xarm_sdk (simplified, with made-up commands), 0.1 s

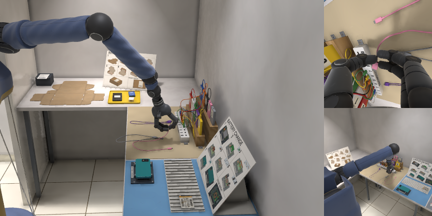R 199 -1066 83, 13 -32 -94, 13 94 -30, 0, tips 0 -13 158, 15 6 159, -15 11 159. Base. Camera -1539 -1181 1012, 91 8 -42, 10 -99 3
arm.set_servo_cartesian([199.0, -1065.7, 83.1, -162.1, 9.8, 175.0])
arm.set_gripper_position(0)
arm.move_thumb(0.0, -13.2, 157.8)
arm.move_index(15.2, 6.4, 159.2)
arm.move_middle(-15.2, 11.0, 159.2)
base.move(0.0, 0.0, 0.0)

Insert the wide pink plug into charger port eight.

arm.set_servo_cartesian([206.4, -1069.4, 86.3, -155.0, 5.3, 191.5])
arm.move_thumb(0.0, -11.7, 156.9)
arm.move_index(15.2, 5.4, 158.8)
arm.move_middle(-15.2, 9.9, 158.9)
